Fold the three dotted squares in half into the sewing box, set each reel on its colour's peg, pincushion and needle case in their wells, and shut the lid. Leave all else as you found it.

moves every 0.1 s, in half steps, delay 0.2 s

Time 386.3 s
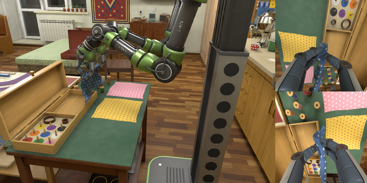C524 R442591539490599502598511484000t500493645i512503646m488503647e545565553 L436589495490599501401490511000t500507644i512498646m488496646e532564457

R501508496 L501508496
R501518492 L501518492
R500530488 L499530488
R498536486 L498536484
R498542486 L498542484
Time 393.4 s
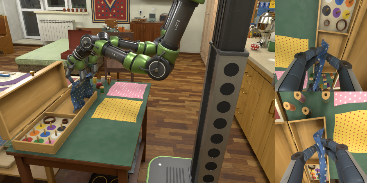C524 R430606537489599501598511484000t500493645i512503646m488503647e537563551 L423600493489599502401489511000t500507644i512498646m488496646e525563458

R488538501 L488536501
R482540504 L482540502
R474540505 L474540503
R465540506500500504500 L466540502500502504500
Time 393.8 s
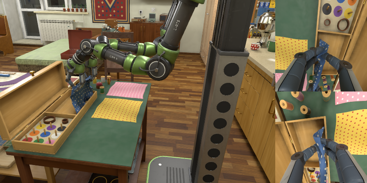C524 R428612537489599501598511484000t500493645i512503646m488503647e536562551 L421606493489599502401489511000t500507644i512498646m488496646e525562458

R456542505501500506500 L456540505501502506500
R450542506501500508500 L450544506501500508500
R447542509501500508500 L446542507501500508500
R447540509501500508500 L446542507501500508500
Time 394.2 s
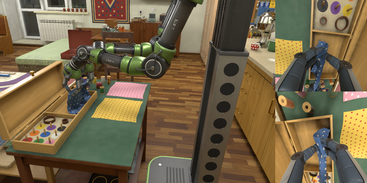C524 R421620538487599502598513484000t500493645i512503646m488503647e530560551 L414614494487599502401487511000t500507644i512498646m488496646e520561460

R449538508501500508500 L446538507501500508500
R450536506501500508500 L448538506501500508500
R450534506501500510500 L450536506501500510500
R451534508501500510500 L448536506501500510500
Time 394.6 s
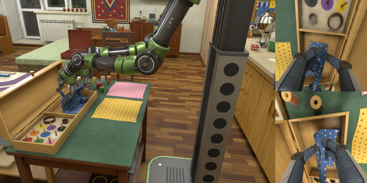C524 R413626540484599502597516484000t500493645i512503646m488503647e524557550 L406620495484599502402484511000t500507644i512498646m488496646e514558461

R453532508501500510500 L448536506501500510500
R457530507501500510500 L450534506501500510500
R458528505501500510500 L454532506501500510500
R467524506501500508500 L462526505501500508500
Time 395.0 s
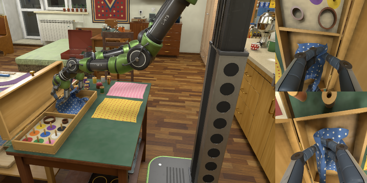C524 R404632541479598503596521484000t500493645i512503646m488503647e515552549 L397627496479598503403479511000t500507644i512498646m488496646e506554464

R474518503501500506500 L470520504501500508500
L484510502
hold
R502496500
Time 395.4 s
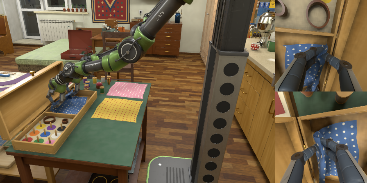C524 R398637542475597504595525484000t500493645i512503646m488503647e504545548 L390632497475597503404475511000t500507644i512498646m488496646e497547467

hold
hold
hold
R504496501
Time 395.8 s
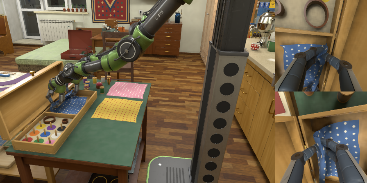C524 R397637541474597504595526484000t500493645i512503646m488503647e502542548 L389632497474596503404474511000t500507644i512498646m488496646e495546467

hold
hold
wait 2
L504496500
R506494501
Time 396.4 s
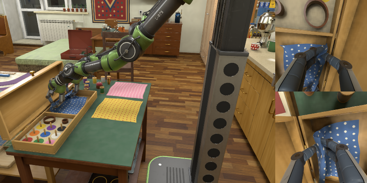C524 R397637542474597504595526484000t500493645i512503646m488503647e502542548 L389632497474596503404474511000t500507644i512498646m488496646e495546467

hold
hold
hold
L504496498
hold
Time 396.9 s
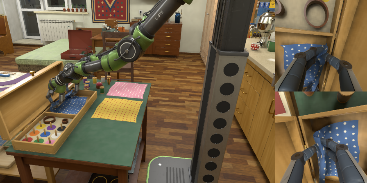C524 R397637542474597504595526484000t500493645i512503646m488503647e503543548 L389632497474596503404474511000t500507644i512498646m488496646e496546467

R504498501 L506498499500500498500
R504498503500500496500 L508500501500500496500
R505498505499500494500 L512504502499500494500
R507498505499500492500 L514508502499500492500
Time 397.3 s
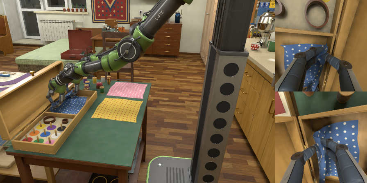C524 R397637542475597504595525484000t500493645i512503646m488503647e502543548 L390632497475597503404475511000t500507644i512498646m488496646e496546467

R507500507499500490500 L518512502499500490500
R509502507499500488500 L519512504499500488500
R509502507499500488500 L521512503499500488500
R513502506497500488500e441436499 L521514503499500488500
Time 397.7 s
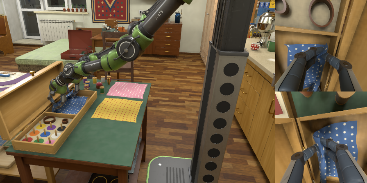C524 R398638543480598503597520484000t500493645i512503646m488503647e498539548 L392634498480598502403480511000t500507644i512498646m488496646e494545468

R513500504497498490500e445436499 L523518503499500488500
R512496502e460452499 L525520503498500486500
R510496501500500496500e482478498 L523516503499500488500
Re494492499
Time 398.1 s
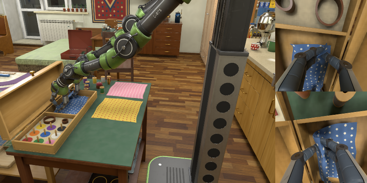C524 R399639543486599501598514484000t500493645i512503646m488503647e491530548 L396638499487599501401487511000t500507644i512498646m488496646e492542470

hold
hold
hold
hold
hold
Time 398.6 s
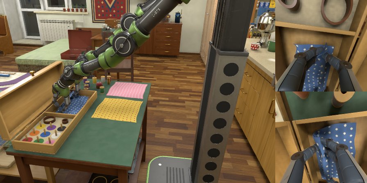C524 R399639543487599501598513484000t500493645i512503646m488503647e490529548 L397639499491600501401491511000t500507644i512498646m488496646e491542470

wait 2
Re506508501
Rt500530480i500475485m500476485e512516502 Lt500473483i500521487m500524486
Rt500519488i500487491m500487491e521526503 Lt500484490i500510493m500513492
R508492499t500495498i500509499m500509499e525530503 L504494498t500506499i500489499m500491499
Rt500478501i500520500m500523500e523528503 Lt500522502i500476501m500479500
